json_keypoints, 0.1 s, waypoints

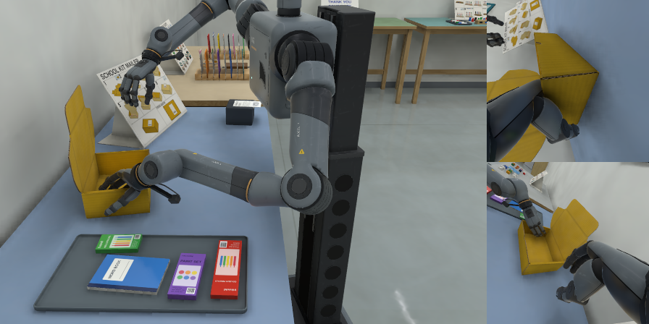R 467 -228 1054, 12 13 -98, 70 70 17, 40, tips 17 19 124, 26 75 125, 6 75 125, -15 75 121. L 561 126 885, 76 8 -64, -7 100 5, 42, tips 17 -20 124, 26 -79 125, 6 -77 124, -15 -78 121. Base. Camera 407 1108 1470, -19 -88 -44, -98 21 0
{"right": {"points": [452.9, -243.3, 1172.4, 446.5, -249.0, 1049.1, 488.1, -207.5, 1059.4], "thumb": [16.8, 18.7, 123.8], "index": [26.0, 74.6, 124.8], "middle": [5.6, 75.2, 124.7], "ring": [-15.1, 75.3, 121.2]}, "left": {"points": [469.8, 116.1, 962.4, 558.9, 157.1, 886.6, 563.4, 95.5, 883.8], "thumb": [16.8, -19.6, 123.7], "index": [26.4, -78.6, 124.6], "middle": [5.6, -77.4, 124.4], "ring": [-15.4, -78.2, 120.9]}, "base": [0.0, 0.0, 0.000]}

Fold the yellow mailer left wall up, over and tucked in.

{"right": {"points": [453.2, -242.5, 1172.9, 446.7, -248.2, 1049.5, 488.0, -206.7, 1059.8], "thumb": [16.7, 18.6, 123.8], "index": [26.1, 74.4, 124.9], "middle": [5.6, 73.8, 124.3], "ring": [-15.5, 75.1, 121.2]}, "left": {"points": [469.1, 116.1, 960.3, 557.6, 163.7, 884.8, 563.0, 88.8, 881.2], "thumb": [16.8, -11.1, 123.7], "index": [26.9, -81.9, 124.7], "middle": [5.6, -82.8, 124.6], "ring": [-15.9, -82.3, 121.1]}, "base": [0.3, 0.0, 0.001]}
